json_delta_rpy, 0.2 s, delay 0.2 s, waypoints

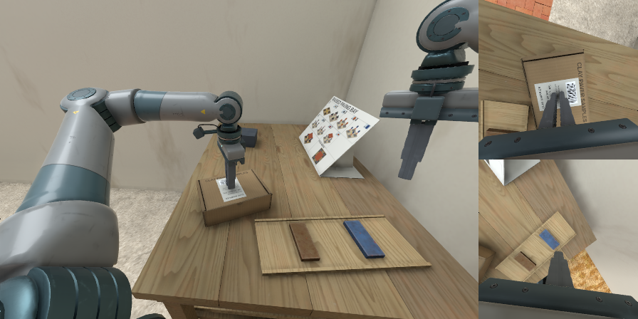R 593 -73 248, -5 -16 -99, -23 -96 17, 0. L 502 337 91, 2 3 -100, 60 80 3, 8. Base. Head 34 31. Camera 142 62 465, 71 47 -52, 55 -83 0

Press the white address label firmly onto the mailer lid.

{"right": {"position": {"x": -0.6, "y": -0.6, "z": -0.2}, "grip": 0.01}, "left": {"position": {"x": -0.2, "y": 1.1, "z": -12.0}, "rotation": {"roll": 0.0, "pitch": -0.1, "yaw": -0.1}, "grip": 0.07}, "base": {"forward": -0.1, "left": 0.2, "turn_left": 0.0}, "head": {"pan": -0.1, "tilt": 0.0}}
